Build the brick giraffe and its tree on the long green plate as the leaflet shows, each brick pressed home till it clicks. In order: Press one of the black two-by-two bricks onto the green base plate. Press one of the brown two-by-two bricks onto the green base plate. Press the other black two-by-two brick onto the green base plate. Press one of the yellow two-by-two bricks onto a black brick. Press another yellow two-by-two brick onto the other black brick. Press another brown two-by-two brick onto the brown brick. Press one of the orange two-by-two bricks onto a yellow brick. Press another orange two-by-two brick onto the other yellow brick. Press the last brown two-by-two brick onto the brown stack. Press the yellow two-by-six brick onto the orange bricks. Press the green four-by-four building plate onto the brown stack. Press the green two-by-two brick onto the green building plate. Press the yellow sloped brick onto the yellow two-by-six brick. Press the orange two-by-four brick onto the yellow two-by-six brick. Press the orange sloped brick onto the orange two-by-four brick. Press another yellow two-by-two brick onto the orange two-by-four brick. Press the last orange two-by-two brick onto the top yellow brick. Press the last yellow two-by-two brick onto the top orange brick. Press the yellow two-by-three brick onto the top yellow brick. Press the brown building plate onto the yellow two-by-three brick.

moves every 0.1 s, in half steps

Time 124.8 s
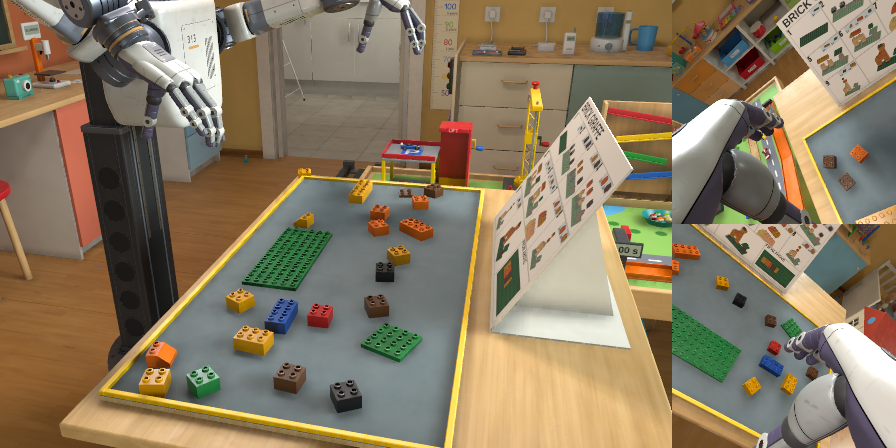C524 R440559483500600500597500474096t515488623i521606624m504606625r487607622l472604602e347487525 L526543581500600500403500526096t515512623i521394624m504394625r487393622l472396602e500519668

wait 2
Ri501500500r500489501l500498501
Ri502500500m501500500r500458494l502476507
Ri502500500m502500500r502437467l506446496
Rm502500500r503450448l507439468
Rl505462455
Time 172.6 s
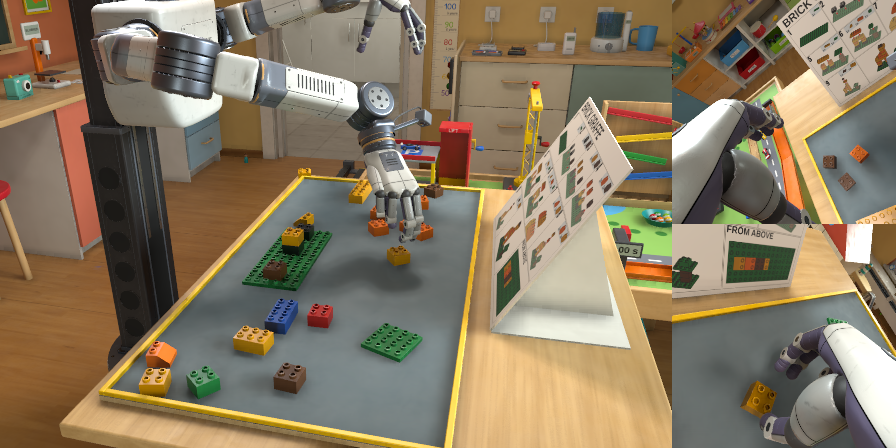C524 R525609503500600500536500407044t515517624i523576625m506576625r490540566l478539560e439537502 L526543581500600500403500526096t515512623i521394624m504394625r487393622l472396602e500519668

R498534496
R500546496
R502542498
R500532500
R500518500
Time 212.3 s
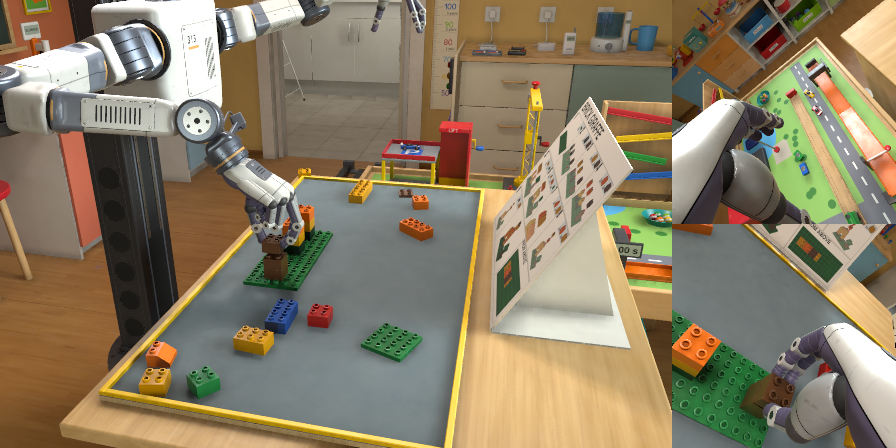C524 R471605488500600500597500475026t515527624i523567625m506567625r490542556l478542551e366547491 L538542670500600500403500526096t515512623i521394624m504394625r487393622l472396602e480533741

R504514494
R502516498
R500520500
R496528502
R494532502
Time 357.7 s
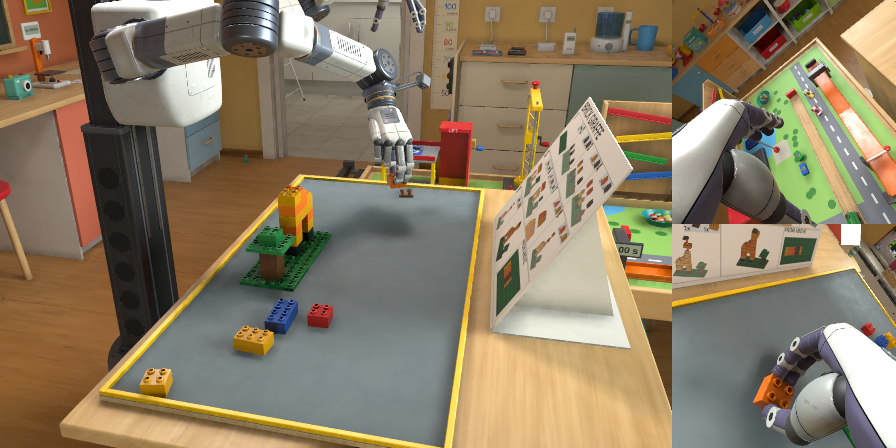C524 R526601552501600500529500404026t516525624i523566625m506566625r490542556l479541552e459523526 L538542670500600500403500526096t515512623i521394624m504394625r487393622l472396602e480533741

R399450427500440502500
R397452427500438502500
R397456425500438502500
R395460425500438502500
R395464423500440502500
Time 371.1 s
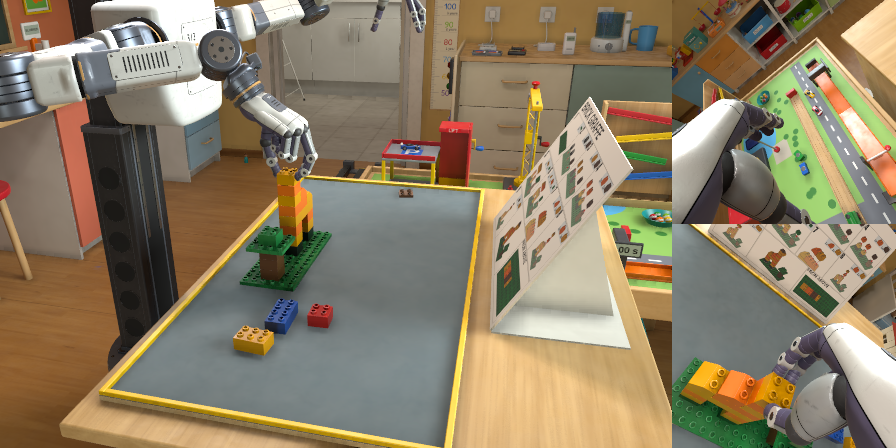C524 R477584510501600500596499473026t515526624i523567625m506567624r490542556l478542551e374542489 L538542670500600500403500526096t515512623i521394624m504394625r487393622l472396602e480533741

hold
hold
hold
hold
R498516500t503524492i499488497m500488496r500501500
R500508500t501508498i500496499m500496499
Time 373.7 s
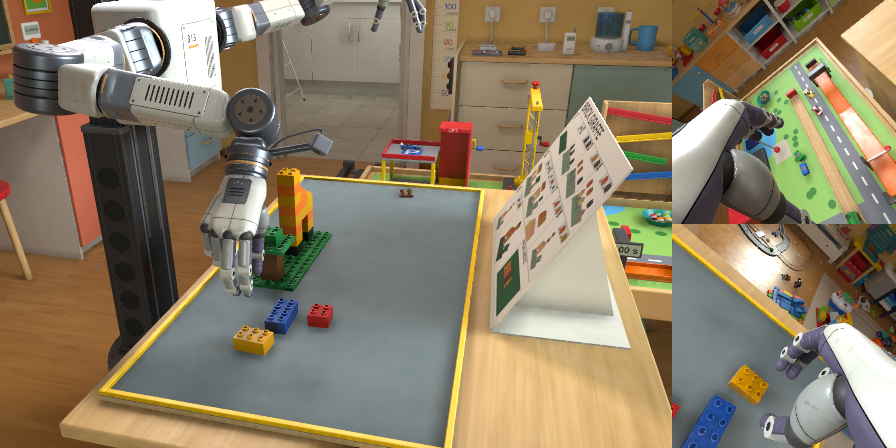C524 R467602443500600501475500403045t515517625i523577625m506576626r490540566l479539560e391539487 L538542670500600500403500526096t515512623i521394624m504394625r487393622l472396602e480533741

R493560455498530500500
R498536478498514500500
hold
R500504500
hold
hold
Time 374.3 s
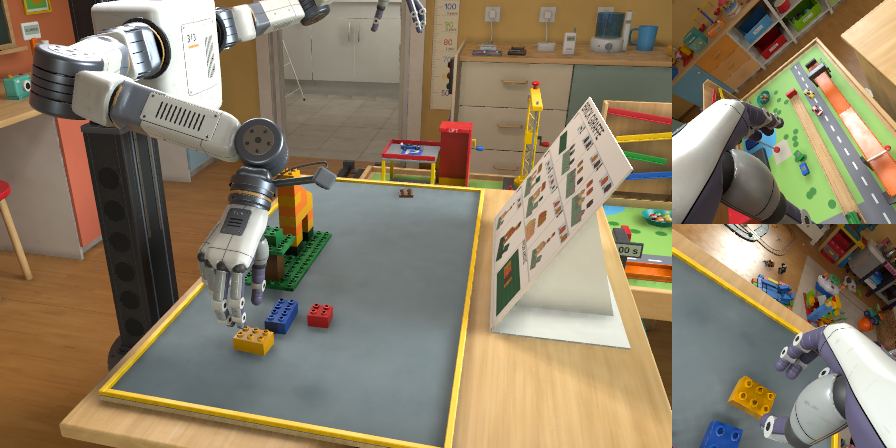C524 R466609439500600500465500406045t515517625i523577625m506576626r490540566l479539560e398540488 L538542670500600500403500526096t515512623i521394624m504394625r487393622l472396602e480533741

R498520500
R498536500
R498548500
R500544500
R500534500
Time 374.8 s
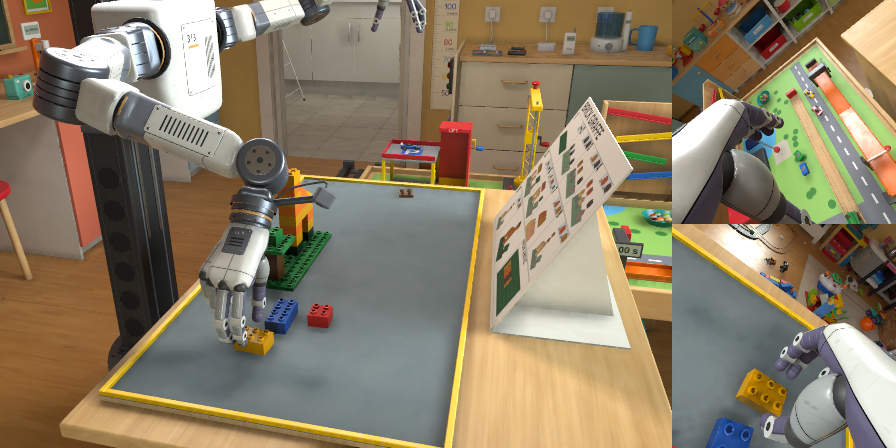C524 R466617439500600500465500406045t515517625i523577625m506576626r490540566l479539560e399542488 L538542670500600500403500526096t515512623i521394624m504394625r487393622l472396602e480533741

R500520500
hold
hold
hold
R500500500t500506500i501496501m500494500
hold
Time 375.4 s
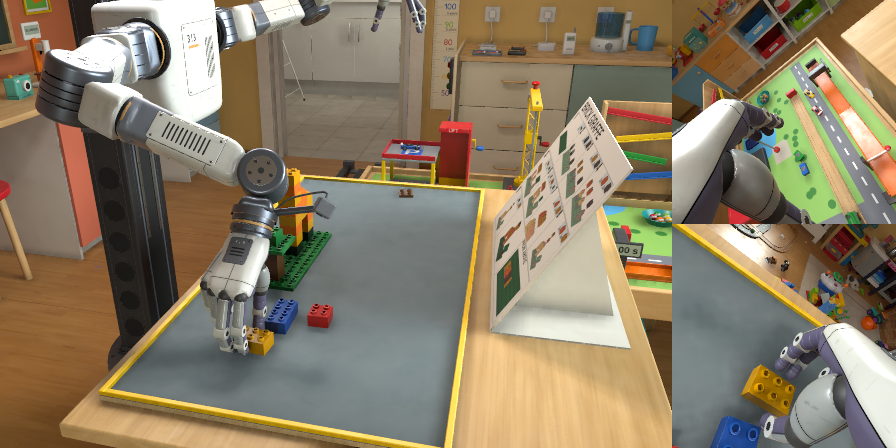C524 R466619439500600500465500406043t515518625i523576625m506575626r490540566l479539560e400543488 L538542670500600500403500526096t515512623i521394624m504394625r487393622l472396602e480533741

Ri500495500m500494500
Rt500505500i500493500m500494500
Rt500505500i500493500m500494500
Rt500505500i500494500m500494500
Rt500502499i500498499m500498499
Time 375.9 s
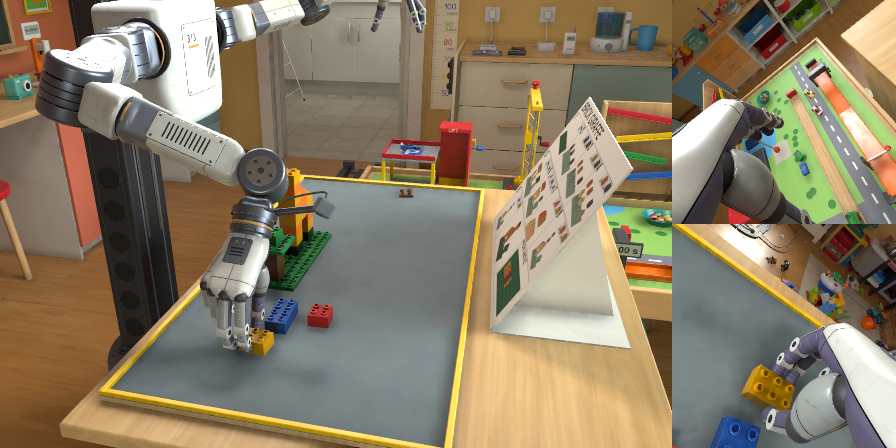C524 R466619439500600500465500406029t515524625i524567626m506567626r490540566l479539560e400543488 L538542670500600500403500526096t515512623i521394624m504394625r487393622l472396602e480533741

Rt501515496i499493498m500493497r500500499l500500499
Rt503528491i498488496m500488494r500500497l500500497
Rt504536487i498483495m500484493l501500497
Rt504534487r500500497
Rm499483493r500500497l501501497
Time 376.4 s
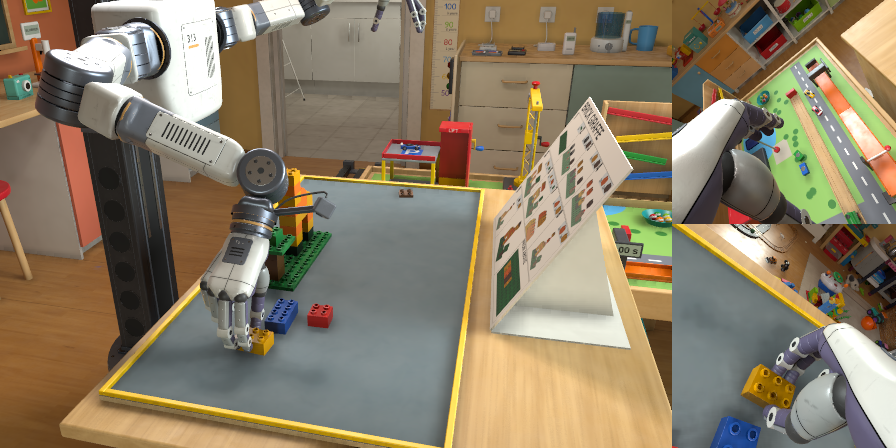C524 R466619439500600500465500406026t515526624i525566625m507566625r490540563l479539557e400543488 L538542670500600500403500526096t515512623i521394624m504394625r487393622l472396602e480533741

hold
Ri497483494r500500497l500500498
R500492500r500500497l500500498
R500476502
R503450514500508500500
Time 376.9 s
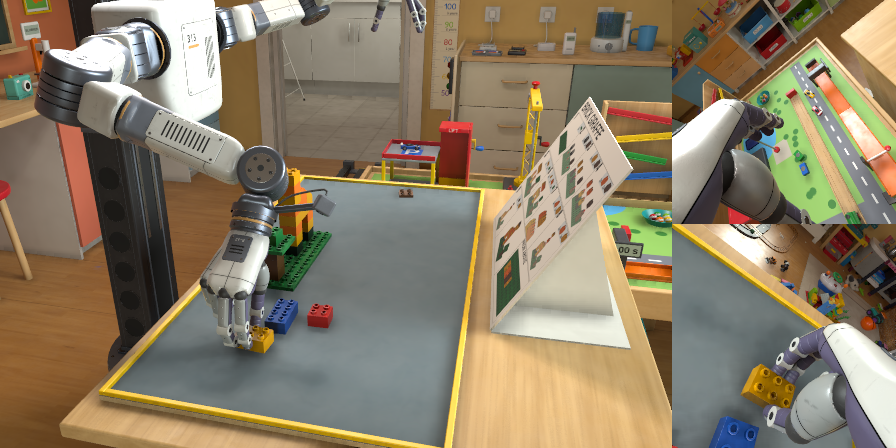C524 R466618439500600500465500406026t515526624i524566625m507566625r491540559l479540553e400542488 L538542670500600500403500526096t515512623i521394624m504394625r487393622l472396602e480533741

R508422535500520498500r499501498l500501498
R512406559500534500500
R515404577502548500500
R518408587502560500500r500502499l500501499e545466509
R520412592502568500500
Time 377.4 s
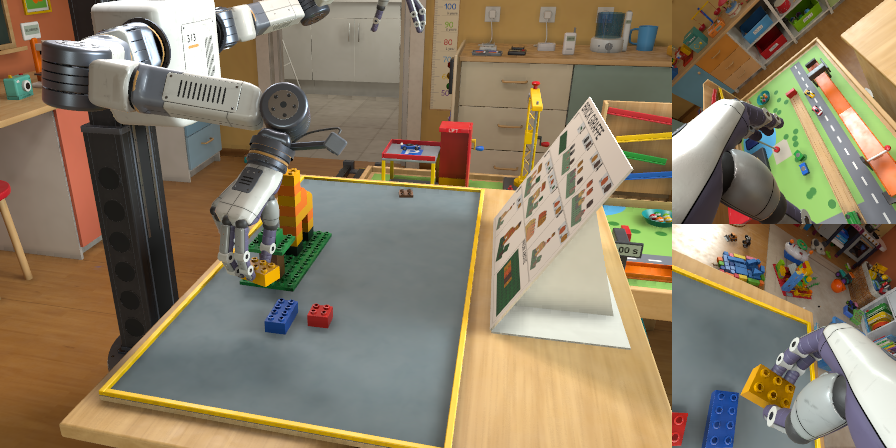C524 R468599451501600500442500418026t515526624i524566625m507566625r490541557l479541551e403537488 L538542670500600500403500526096t515512623i521394624m504394625r487393622l472396602e480533741

R520418588500568502500e565458517
R518428583502564502500e560430524
R516434581502562502500e560404534
R518436587500566502500e557398544
R521440600500570500500e557404550
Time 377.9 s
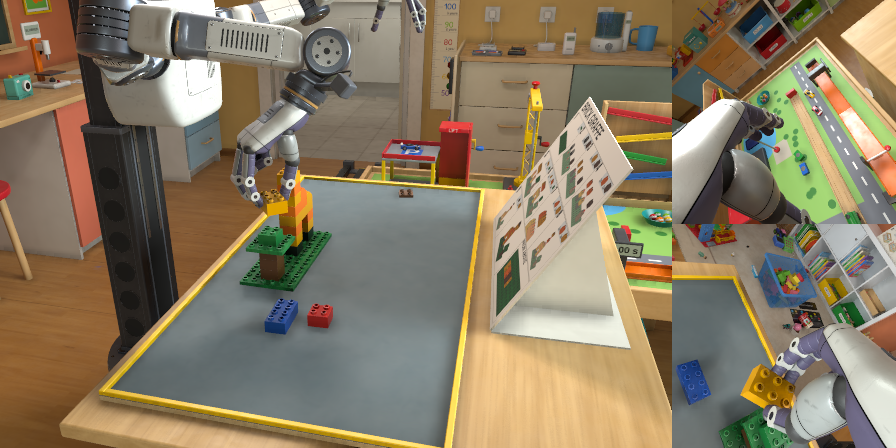C524 R473579474500600500406500466026t515526624i524566625m507566625r490542556l478541551e417519495 L538542670500600500403500526096t515512623i521394624m504394625r487393622l472396602e480533741

R524452612500572500500e549426547
R524464618502568500500e540454537
R520484616502560502500e528476524
R517500607502550500500
R506520581502534500500
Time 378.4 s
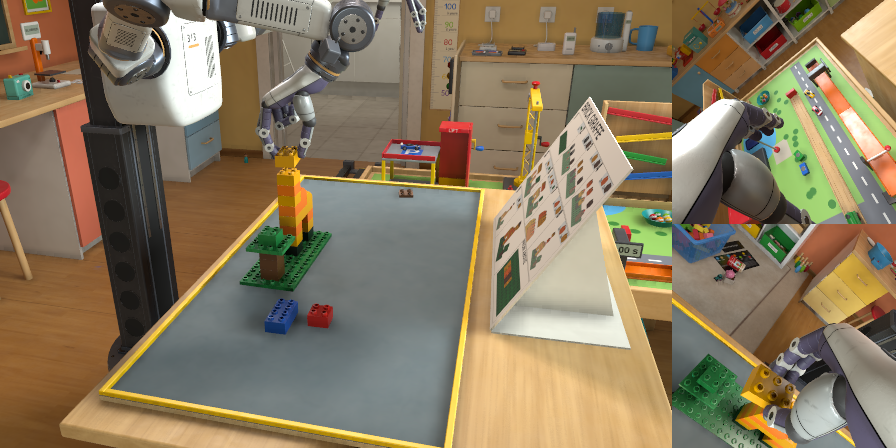C524 R478571499500600499401500515026t515526624i524566625m507566625r490542556l478541551e426508503 L538542670500600500403500526096t515512623i521394624m504394625r487393622l472396602e480533741

R496530554502520500500e499516492
R494528526
R495518510
hold
R500502502
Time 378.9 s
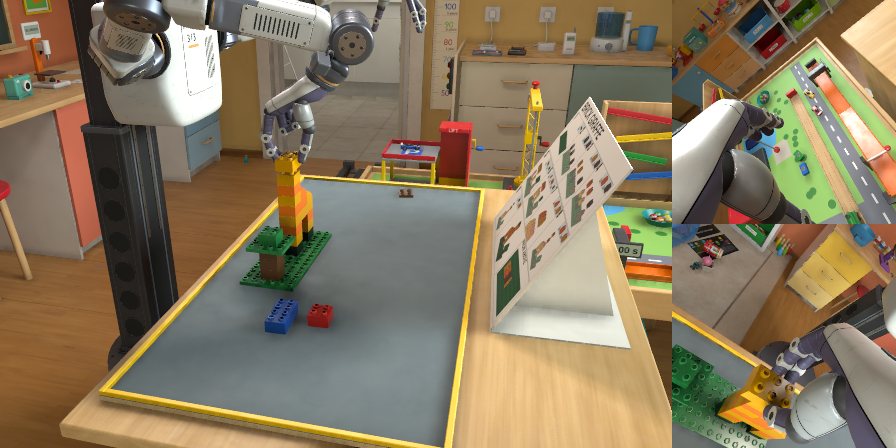C524 R478576509500600500404500527026t515526624i524566625m507566625r490542556l478541551e426510502 L538542670500600500403500526096t515512623i521394624m504394625r487393622l472396602e480533741

hold
hold
hold
R496506502
R492512505
R492512505
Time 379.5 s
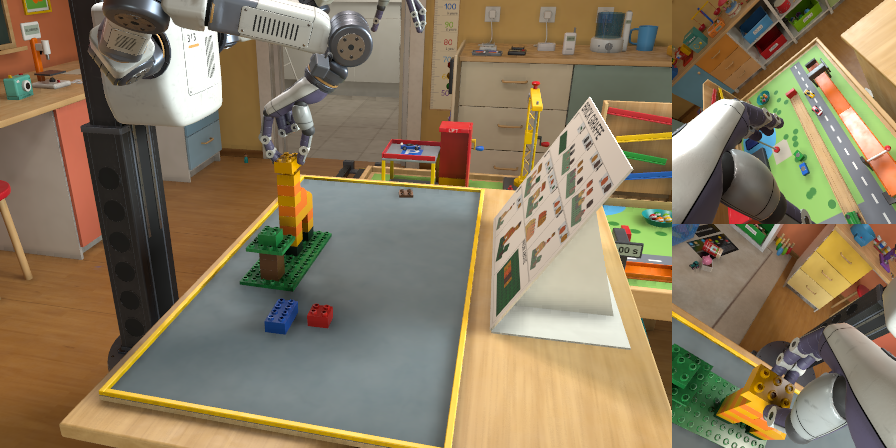C524 R477577510500600500404500527026t515526624i524566625m507566625r490542556l478541551e425511501 L538542670500600500403500526096t515512623i521394624m504394625r487393622l472396602e480533741

R496510504
hold
R500506500
R500504500
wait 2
R500510500
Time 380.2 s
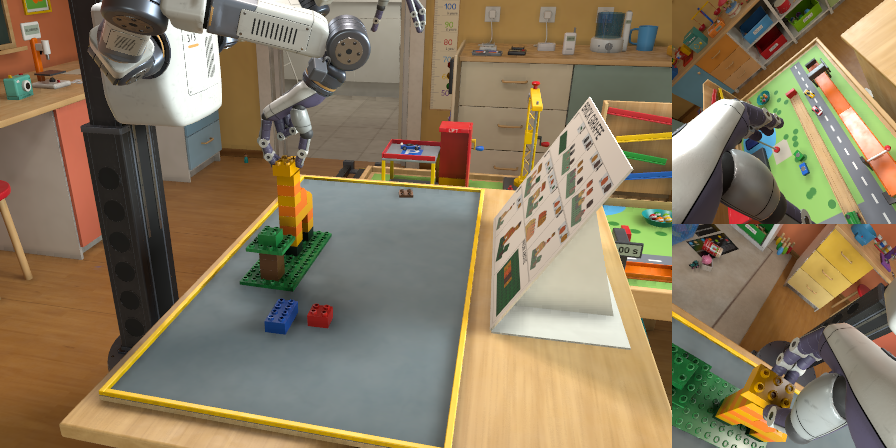C524 R476579510500600500404500527026t515526624i524566625m507566625r490542556l478541551e425511501 L538542670500600500403500526096t515512623i521394624m504394625r487393622l472396602e480533741

R500516500e500516494
R500524500e501522492
R500528500e501522492
R500526500
hold
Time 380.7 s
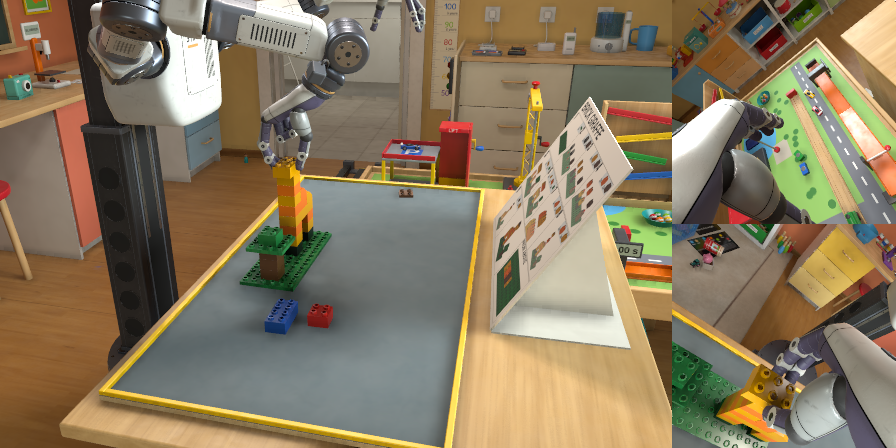C524 R476580510501600500404501527025t515525624i524565625m507565624r490542556l478541551e425514500 L537542670500600500403500526096t515512623i521394624m504394625r487393622l472396602e480533741

hold
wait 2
R500514500t501518495i499492498m499492497
R500508500t500501500i500500501m500499500
R500504500t500498500i500502500m500502500
R500500500t500497500i500504500m500504500
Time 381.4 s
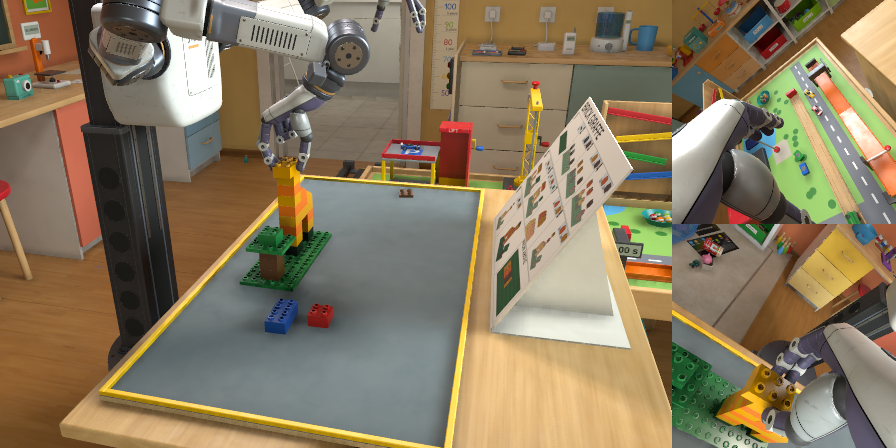C524 R476580510500600500404500527030t515522624i524567625m507567624r490542556l478541551e425514500 L538542670500600500403500526096t515512623i521394624m504394625r487393622l472396602e480533741

R500496500t500492499i500510499m500510500r500499502l500499501
R500492500t500492500i499510500m500510501r500497503l500498505
R500472500t500496500i499506500m500506501r500498506l500499504
R502452500r500499504
R502446500t500502500r500500503l501499504
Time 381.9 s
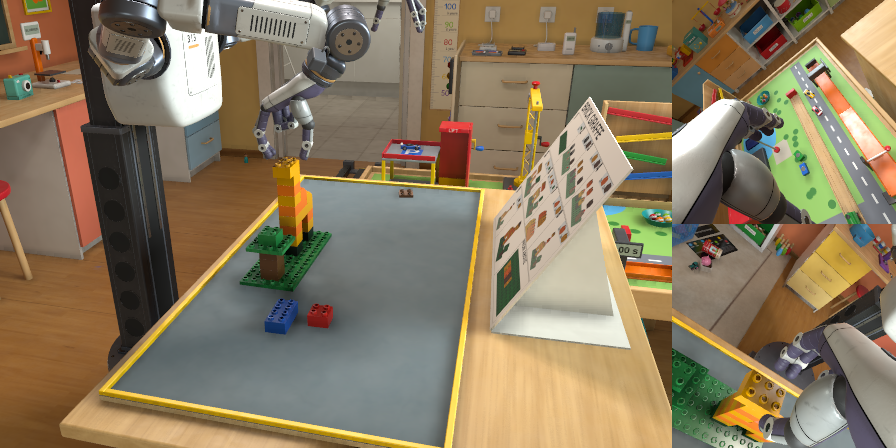C524 R476575510500600500404500527046t515516624i524577625m507577625r490540561l478540555e424512500 L538542670500600500403500526096t515512623i521394624m504394625r487393622l472396602e480533741

R500456502r500500502l501499504
R498474500r500500502l501499504
R500492500r500500502
Rr500500502
Rr500500502
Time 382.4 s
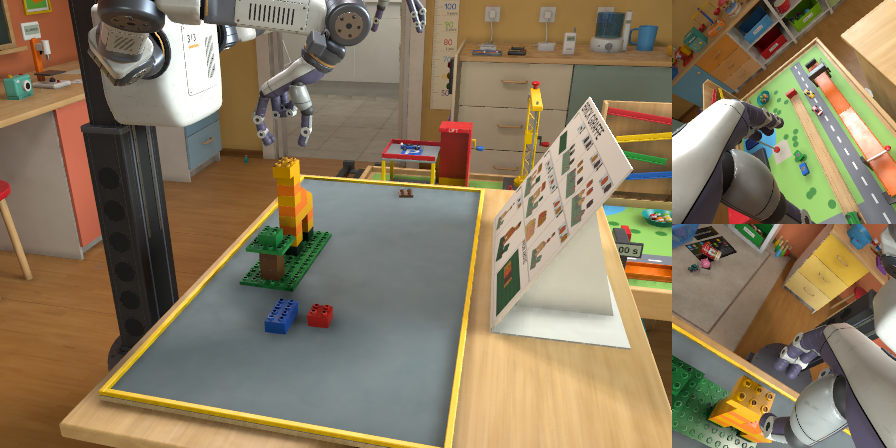C524 R476569510500600500404500527045t515517624i524577625m507576625r490540565l479539560e423510501 L538542670500600500403500526096t515512623i521394624m504394625r487393622l472396602e480533741

hold
Ri500501501m500499500
Rt500493501i499509502m499489495
Rt500483501i496517501m498475479
Rt500477500i493524498m499470460
Rt500478498m501482462
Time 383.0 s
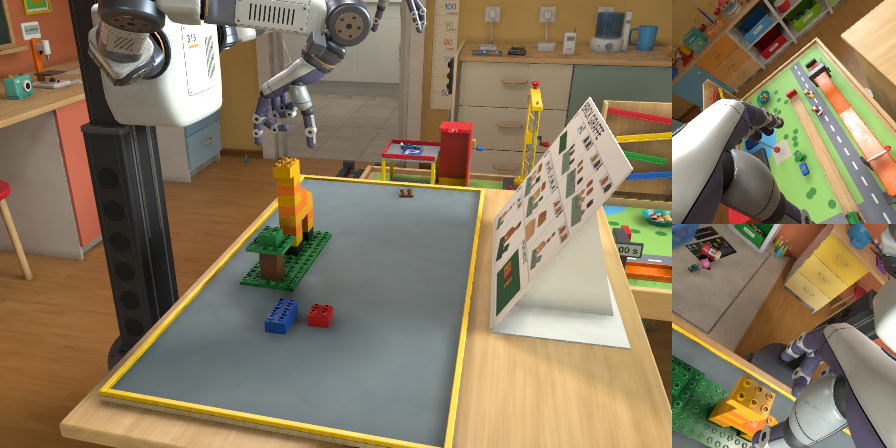C524 R476569510500600500404500527056t515501626i520594626m505550603r490540566l479539560e423510501 L538542670500600500403500526096t515512623i521394624m504394625r487393622l472396602e480533741

Ri495511497m501494473
hold
Rm500499494
Ri500501500
hold
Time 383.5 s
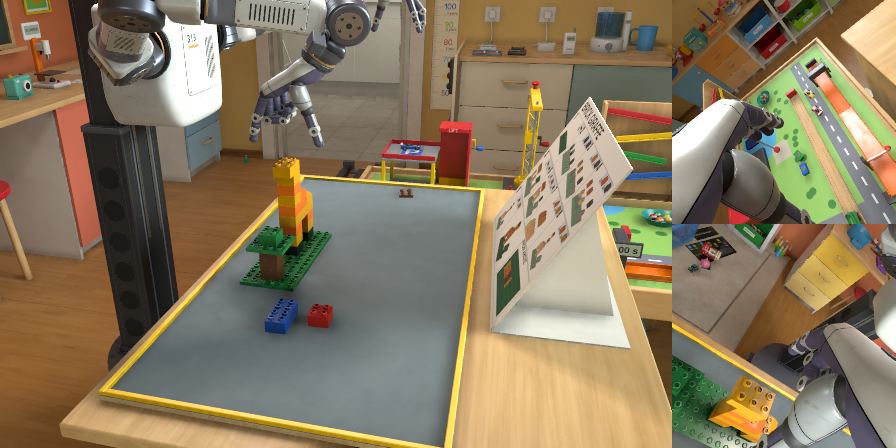C524 R476569511500600500404500527072t515488623i515606623m506544575r490540566l479539560e423510501 L538542670500600500403500526096t515512623i521394624m504394625r487393622l472396602e480533741

hold
R509506513500494500500t500506501i500487502
R524512530500486500500t500511501i500483500
R550524560500468500500t500514500i500485496
R572534585500452500500t500512496i500488487e588494556
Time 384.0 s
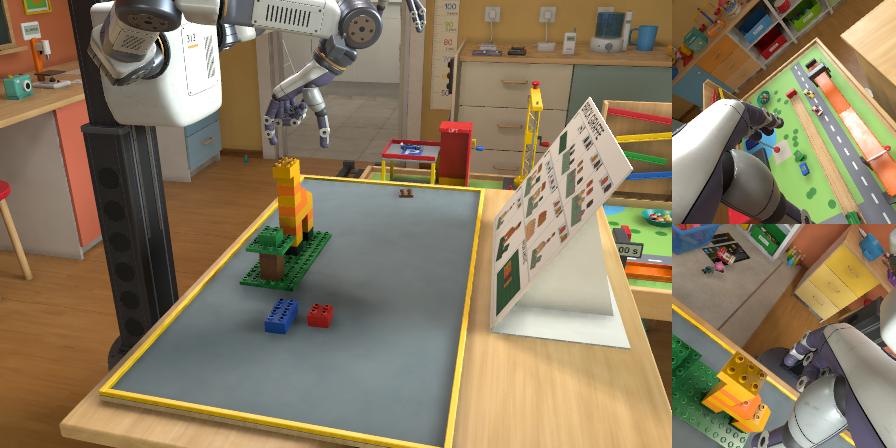C524 R483573518500600500401500513050t515501624i515587622m506544574r490540566l479539560e429510504 L538542669500600500403500526096t515512623i521394624m504394625r487393622l472396602e480533741

R585542602500436500500t500511490i501488484e603498573
R587544606500428500500t501512484i501491488e602504583
R587544606500422498500t501511486i501497494
R587546604500418498500t500506492i500498499
R585550602500416500500t499502498i500499500
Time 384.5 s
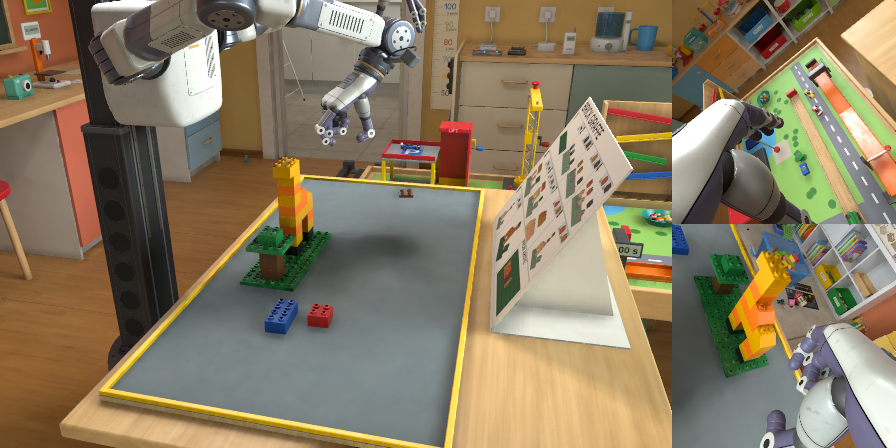C524 R502583542500600500410500456028t516517607i516576607m506544574r490540566l479539560e454512524 L538542670500600500403500526096t515512623i521394624m504394625r487393622l472396602e480533741

R583554602500414500500t500501499
R583556602500414498500
R581558600500418498500e552528594
R581560598500422498500e546532593
R582562596500428498500e540540593
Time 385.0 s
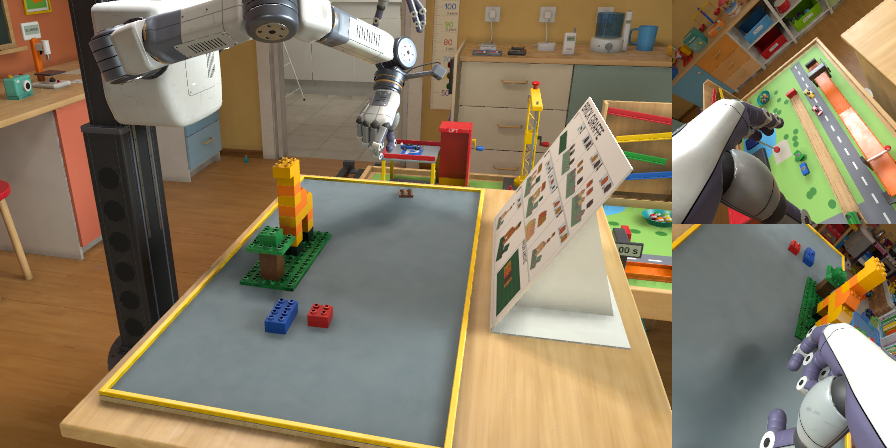C524 R525598569499600500467500406027t516518606i516575608m506544574r490540566l479539560e469520548 L538542670500600500403500526096t515512623i521394624m504394625r487393622l472396602e480533741

R576558589500438498500e535556581
R567554579500452498500e526568564
R547540551500470498500e516564535
R524524526e507542517
R510510505
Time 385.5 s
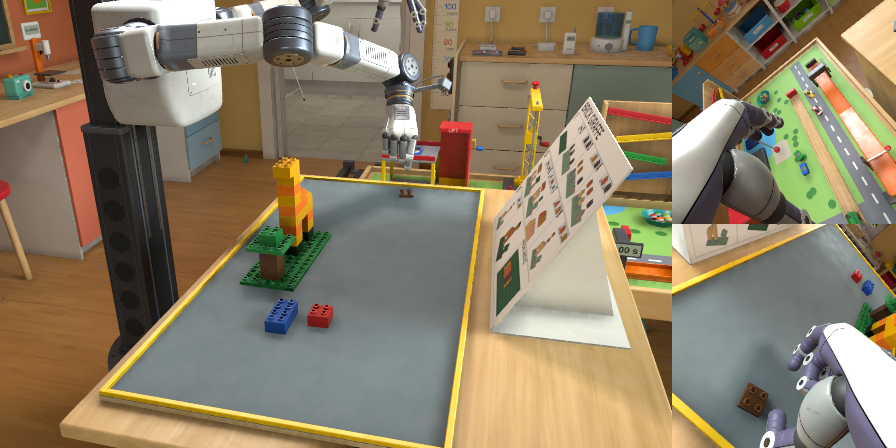C524 R537608584499600500496499400027t516518606i516575608m506544574r490540566l479539560e475534562 L538542670500600500403500526096t515512623i521394624m504394625r487393622l472396602e480533741

R504502500502500498500
hold
hold
R500500498
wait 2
R500500498
hold
R500500498
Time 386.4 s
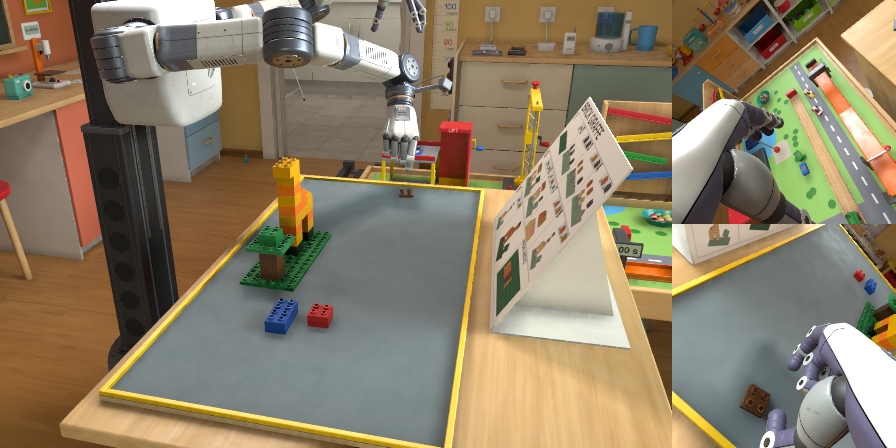C524 R537609584500600500496500400027t516518606i516575608m506544574r490540566l479539560e475535562 L538542670500600500403500526096t515512623i521394624m504394625r487393622l472396602e480533741

hold
hold
hold
R500526498e502528496
R500552496e503556492
R500570496e500576494 Le500502500
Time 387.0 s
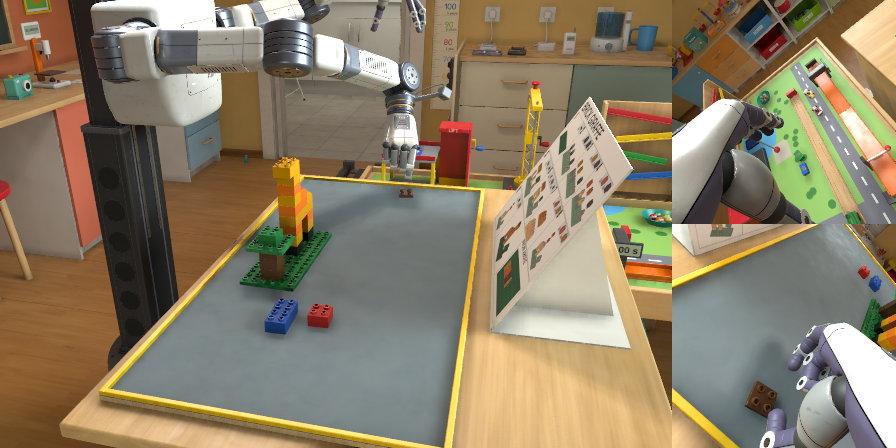C524 R537615583500600500496500400027t516518606i516575608m506544574r490540566l479539560e475540561 L538542670500600500403500526096t515512623i521394624m504394625r487393622l472396602e480533741

R502564498e498570498
R500552500e498554502
R498538500e498538502
R500522500e498528500
R500510500e500518500
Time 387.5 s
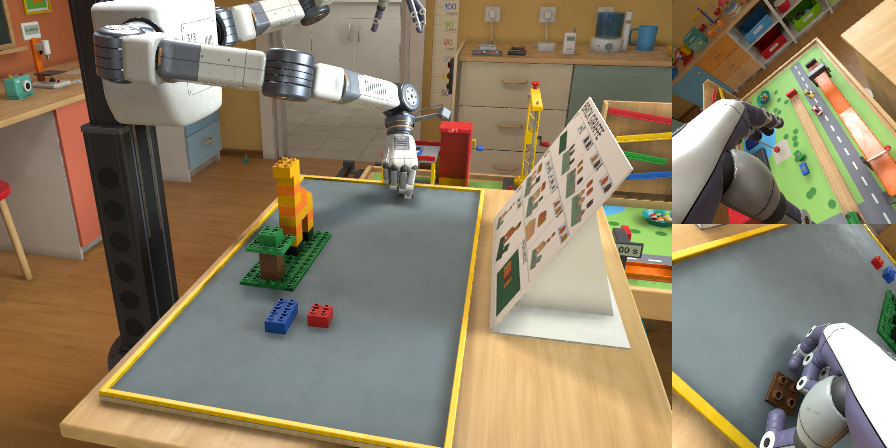C524 R537625583500600500496500400027t516518606i516575608m506544574r490540566l479539560e475552561 L538542670500600500403500526096t515512623i521394624m504394625r487393622l472396602e480533741

R500504500e500508500
Re500502500
hold
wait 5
R500500502
hold
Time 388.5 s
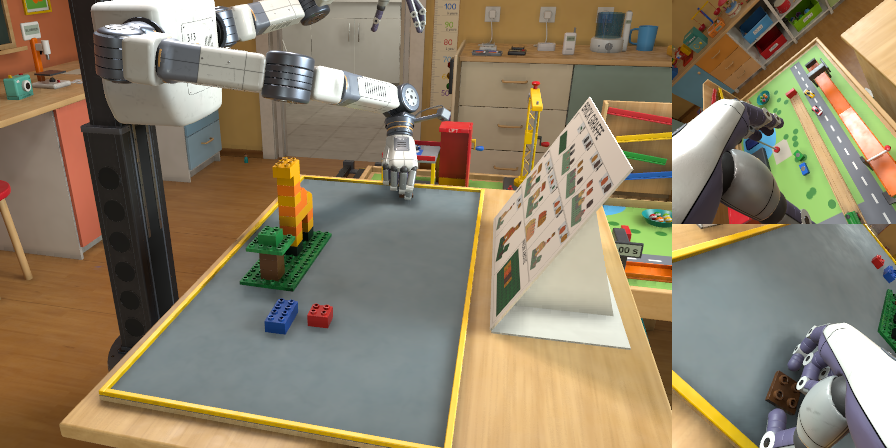C524 R537625583500600500496500400027t516518606i516575608m506544574r490540566l479539560e475553561 L538542670500600500403500526096t515512623i521394624m504394625r487393622l472396602e480533741

hold
hold
Rt500504500i500495500
hold
R500500498i501495500e500510498
Rt501503500i501495500
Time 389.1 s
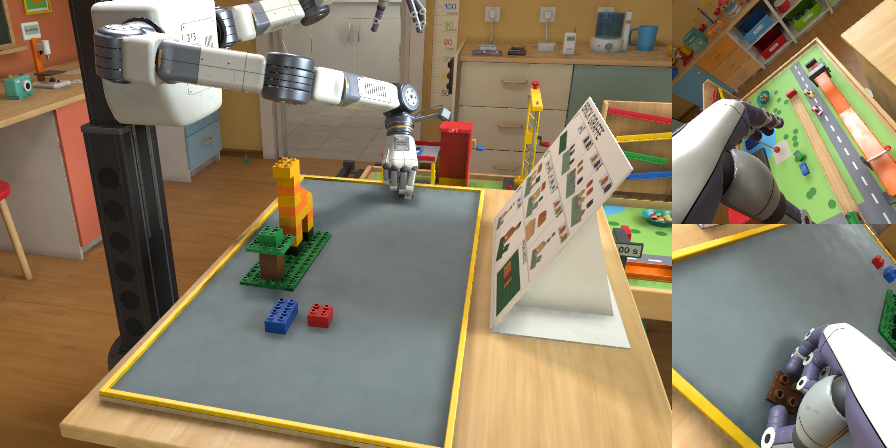C524 R537625583500600500496500400020t516522606i517570608m506544574r490540566l479539560e475554561 L538542670500600500403500526096t515512623i521394624m504394625r487393622l472396602e480533741

Ri501495500
Ri500495500
Rt500503500i500498500
Rt500501499i500498499
Rt500503499i501496498m500500497r500501498l500501498
Rt500503499r500500497l501500497
Rt500505499i501494498m500500497r500500497l501500497
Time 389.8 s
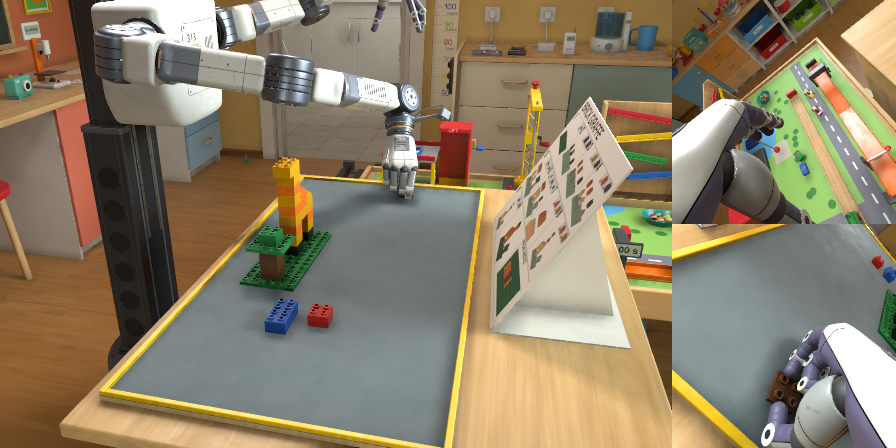C524 R537625583500600500496500400016t517524606i518567608m506544572r490540564l479539558e475555560 L538542670500600500403500526096t515512623i521394624m504394625r487393622l472396602e480533741

R500502500m500500497r500500497l501500497
R500502502m500500497r500500497e498510498
Rm500500497r500500497l500500498e498514498
R500502500t500503498m500500497r500500497l500500498
hold
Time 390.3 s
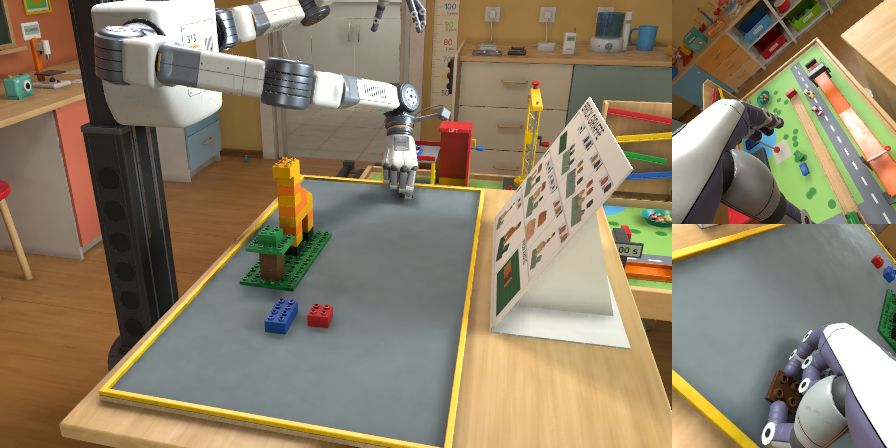C524 R537625583500600501496501400016t517525607i517567608m506544567r490540560l479539554e474556560 L538542670500600500403500526096t515512623i521394624m504394625r487393622l472396602e480533741

Rm501500497r500501498l500501498
R500498500e498506498
R500494500m500500497r499501498e498510498
R500488500
R500482500m500501498r500501499l500501499
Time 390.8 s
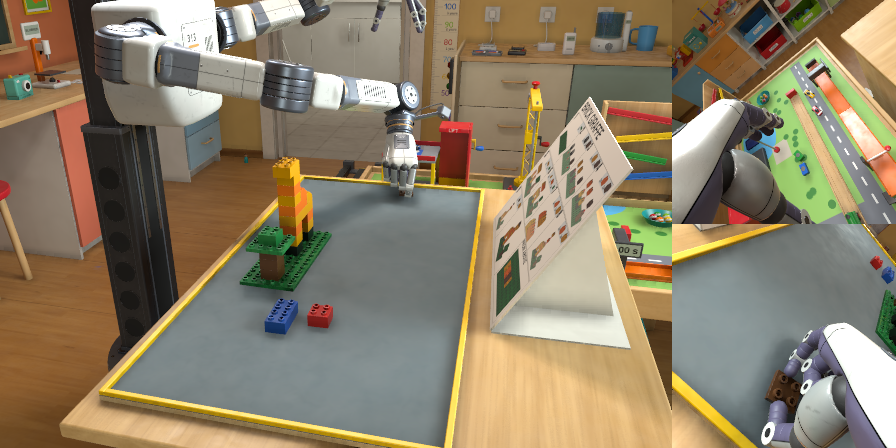C524 R537624583500600501496501400016t518525607i517567608m506544563r490541557l479540552e474557560 L538542670500600500403500526096t515512623i521394624m504394625r487393622l472396602e480533741

R500476500
R500474500
R500474500r499501499l500501499
R500476500
R500486500
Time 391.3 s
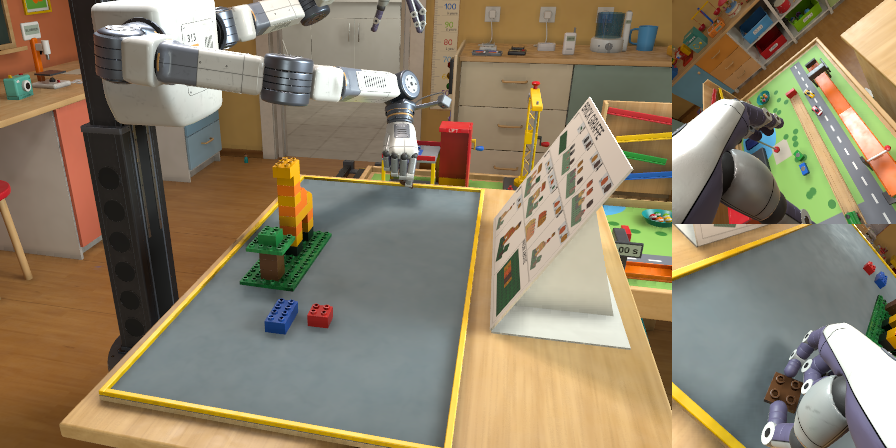C524 R537618583500600500496500400016t518525607i517567608m507545562r490542556l478542551e474554558 L538542670500600500403500526096t515512623i521394624m504394625r487393622l472396602e480533741

hold
R500500500
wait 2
R494488496498498500500t499506497i501491496m500500501r500501500
R487472485498494498500
R467454460500484494500i502490496e484452415
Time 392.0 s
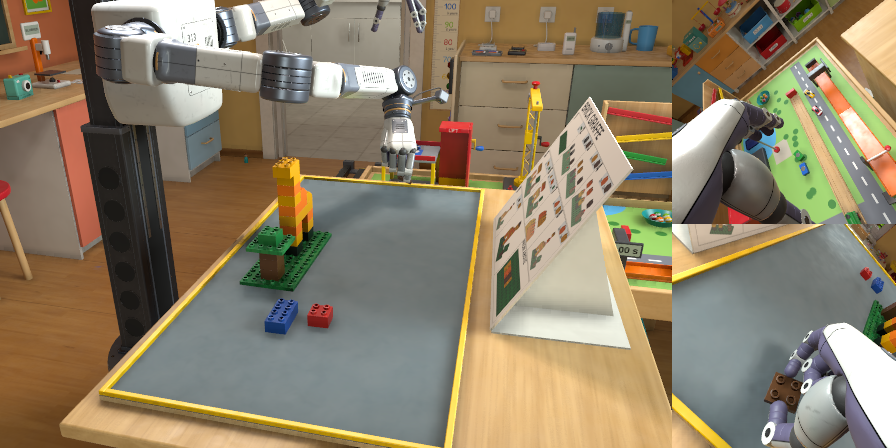C524 R535614581501600500499500400016t517525607i517567608m507545563r490543556l478542551e474552556 L538542670500600500403500526096t515512623i521394624m504394625r487393622l472396602e480533741

R446444436501474490500t499507497e467434375
R427440421501464488500m500500499e448416360
R422440416503458486500e428420359
R420440412505452486500
R420442412505448484500
